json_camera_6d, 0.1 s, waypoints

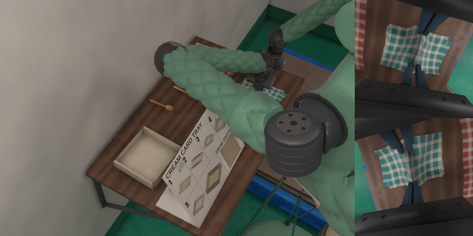R 413 -190 1958, -8 70 71, -88 -39 28, 2. L 368 -126 1911, 10 46 88, 87 38 -30, 10. Base. Camera 1534, -1 -59 -81
{"right": {"position": [0.413, -0.190, 1.958], "rotation": [-0.476, 0.595, -0.647, -0.875, -0.391, 0.284], "gripper": 0.002}, "left": {"position": [0.368, -0.126, 1.911], "rotation": [0.477, -0.798, 0.369, 0.873, 0.385, -0.298], "gripper": 0.010}, "base": [0.000, 0.000, 0.000]}

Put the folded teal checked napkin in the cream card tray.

{"right": {"position": [0.413, -0.190, 1.959], "rotation": [-0.476, 0.595, -0.647, -0.875, -0.391, 0.284], "gripper": 0.040}, "left": {"position": [0.368, -0.126, 1.911], "rotation": [0.480, -0.797, 0.367, 0.873, 0.389, -0.296], "gripper": 0.008}, "base": [0.000, 0.000, 0.000]}
